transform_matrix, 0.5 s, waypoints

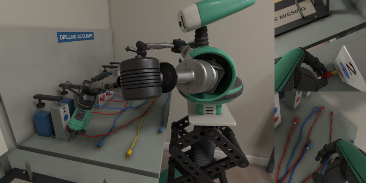R 409 -306 1006, 6 26 -96, -1 -96 -26, 25, tips 15 27 124, 24 67 125, 6 66 125, -10 40 66, -22 39 60. L 555 290 898, 36 -36 -86, -1 -92 39, 8, tips 14 -32 125, 24 -56 127, 7 -55 126, -10 -43 56, -22 -42 51. Base. Camera 138 804 1310, 24 -91 -35, -97 -25 0
right matrix: 0.998 -0.013 0.059 0.409 -0.028 -0.965 0.261 -0.306 0.053 -0.263 -0.963 1.006; gripper: 0.025; thumb: 0.015 0.027 0.124; index: 0.024 0.067 0.125; middle: 0.006 0.066 0.125; ring: -0.010 0.040 0.066; little: -0.022 0.039 0.060
left matrix: 0.931 -0.006 0.365 0.555 0.137 -0.921 -0.365 0.290 0.338 0.389 -0.857 0.898; gripper: 0.008; thumb: 0.014 -0.032 0.125; index: 0.024 -0.056 0.127; middle: 0.007 -0.055 0.126; ring: -0.010 -0.043 0.056; little: -0.022 -0.042 0.051
base: 0.000 0.000 0.000

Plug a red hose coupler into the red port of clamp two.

right matrix: 0.998 -0.013 0.059 0.409 -0.029 -0.965 0.262 -0.306 0.053 -0.263 -0.963 1.007; thumb: 0.015 0.026 0.124; little: -0.021 0.039 0.060
left matrix: 0.931 -0.007 0.366 0.565 0.136 -0.921 -0.364 0.291 0.339 0.388 -0.857 0.898; gripper: 0.000; thumb: 0.017 -0.057 0.116; index: 0.021 -0.041 0.121; middle: 0.006 -0.044 0.121; ring: -0.010 -0.044 0.055; little: -0.021 -0.042 0.051
